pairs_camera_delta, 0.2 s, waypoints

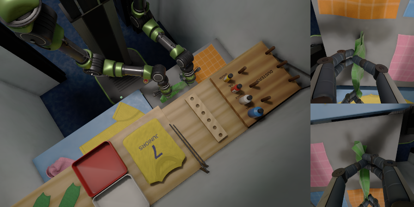R 59 -61 1327, 0 19 98, -56 -81 16, 0, tips 0 4 139, 12 8 144, -12 8 144. L 197 -137 1340, 0 19 98, 53 83 -16, 0, tips 0 -14 136, 12 -26 145, -12 -27 146. Base. Camera 1376, 0 -19 -98

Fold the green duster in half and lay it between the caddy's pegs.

R: position x=-10 y=-11 z=+18 rotation rx=+0.1 ry=+0.0 rz=+0.0 thumb thumb_x=+0 thumb_y=+12 thumb_z=-8 index index_x=+0 index_y=-13 index_z=-6 middle middle_x=+0 middle_y=-12 middle_z=-6 | L: position x=-10 y=-12 z=+18 thumb thumb_x=+0 thumb_y=-6 thumb_z=-4 index index_x=+0 index_y=+13 index_z=-4 middle middle_x=+0 middle_y=+15 middle_z=-4 | base forward=+0 left=+0 turn_left=+0.0
